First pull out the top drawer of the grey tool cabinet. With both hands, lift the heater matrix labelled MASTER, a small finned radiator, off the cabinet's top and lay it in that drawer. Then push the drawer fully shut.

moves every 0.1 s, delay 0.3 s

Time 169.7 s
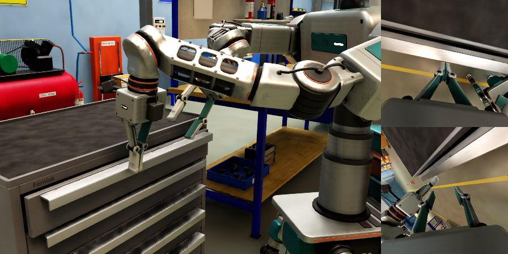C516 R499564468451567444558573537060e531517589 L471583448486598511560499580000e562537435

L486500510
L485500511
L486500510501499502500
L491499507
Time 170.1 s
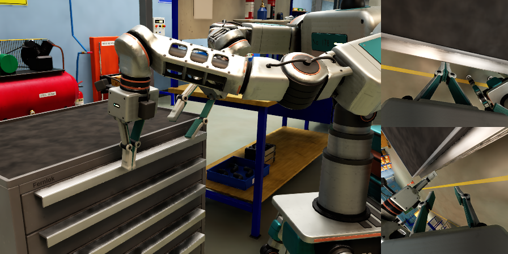C516 R499564468451567444557573537060e531517589 L467583450487599510560500580000e558534442

L497503500500500500500
hold
hold
L497503501
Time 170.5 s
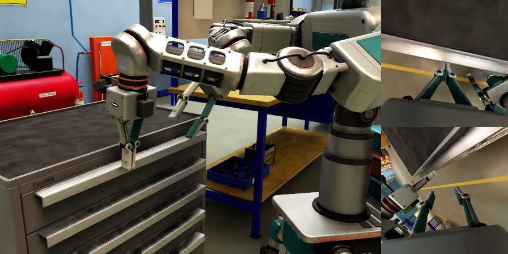C516 R499564468451567444557573537060e531517589 L467583450489599509560499580000e556532446

hold
L498503501
L499502501
L500502500
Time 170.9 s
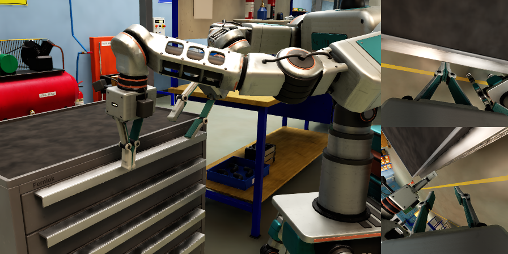C516 R499564468451567444557573537060e531517589 L467583450490599509560499580000e556532445

L500501500
L501501500
L503500499
L508499495
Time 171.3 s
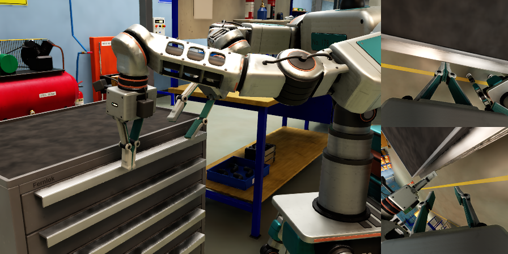C516 R499565468451567444558573537060e531517589 L467583450489599509560499580000e557532444

L515496488500500500540
L525493480500500500540
L532491475501500500540
L538491472501500500540
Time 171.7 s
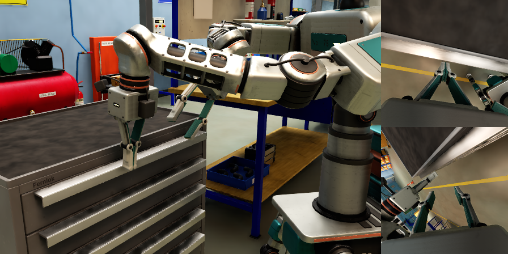C516 R499564468451567444558573537060e531517589 L468583450489599509560500580000e558534443

L537491472501500500536
L532492477
L523494483
hold
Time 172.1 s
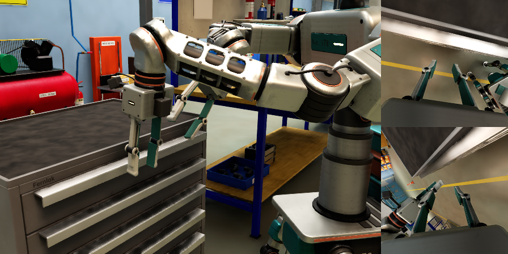C516 R499564468451567444558573537060e531517589 L478580442488599509560500580052e565538430

hold
L502500498
L501500499
hold
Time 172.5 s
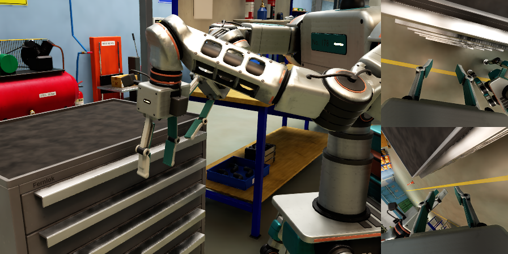C516 R499564468451567444558573537060e531517589 L485578437488599509560500580070e572539421

hold
hold
hold
hold
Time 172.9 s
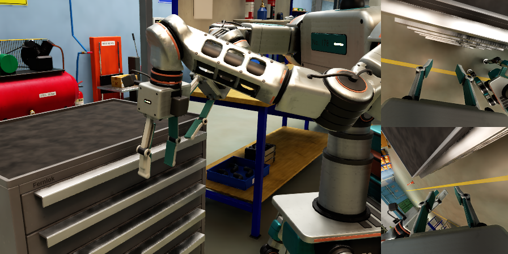C516 R499564468451567444558573537060e531517589 L485578437489599509560499580070e572539421

hold
hold
hold
hold
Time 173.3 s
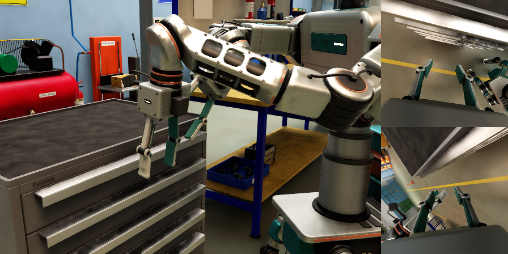C516 R499564468451567444558573537060e531517589 L485578437489599509560499580070e572539421

hold
hold
hold
hold
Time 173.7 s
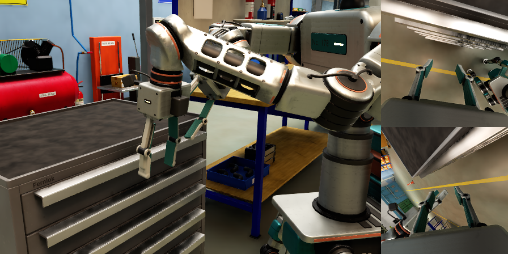C516 R499564468451567444558573537060e531517589 L485578437489599509560499580070e572539421

done
